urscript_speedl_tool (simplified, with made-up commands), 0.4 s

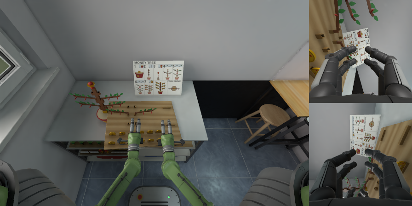R 68 685 375, -2 10 100, 10 99 -9, 20, tips 18 -18 146, 18 18 147, -18 18 147, -18 -18 146. L -118 683 386, -5 5 100, 22 -97 6, 19, tips 18 18 146, 18 -18 147, -18 -18 147, -18 18 146. Base. Head 0 52. Camera 881, 0 79 61, 100 0 0

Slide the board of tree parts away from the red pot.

right: speedl(in_tool([-0.063, 0.116, -0.125, -0.11, -0.19, 0.28]), a=5)
right: rq_move(214)
right: set_thumb([0.000, 0.000, 0.000])
right: set_index([0.000, 0.000, 0.000])
right: set_middle([0.000, 0.000, 0.000])
right: set_ring([0.000, 0.000, 0.000])
left: speedl(in_tool([0.043, -0.099, -0.198, 0.16, 0.13, -0.09]), a=5)
left: rq_move(215)
left: set_thumb([0.000, 0.000, 0.000])
left: set_index([0.000, 0.000, 0.000])
left: set_middle([0.000, 0.000, 0.000])
left: set_ring([0.000, 0.000, 0.000])
set_base([0.000, 0.000, 0.000])
set_head([0.00, 0.00])
